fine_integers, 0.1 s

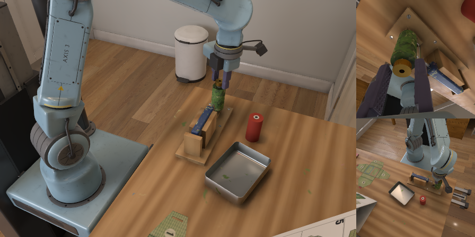R 388 287 941, -1 0 -100, 82 -57 0, 34. Camera 559 -365 1419, -32 67 -67, 91 42 -1
38811,28698,94140,27808,14610,-156,3387

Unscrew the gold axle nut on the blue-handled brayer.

38632,28720,94140,27749,14720,-157,3086
